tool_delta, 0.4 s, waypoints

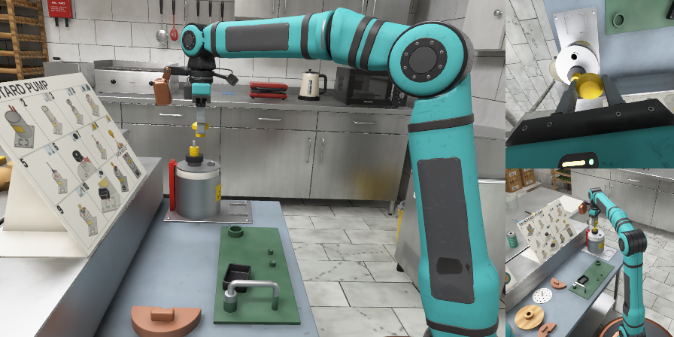R -134 198 962, 0 100 -1, 16 -1 -99, 44. Camera 469, 2 31 95, 100 -5 0

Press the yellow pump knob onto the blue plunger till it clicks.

R483460467501500513488
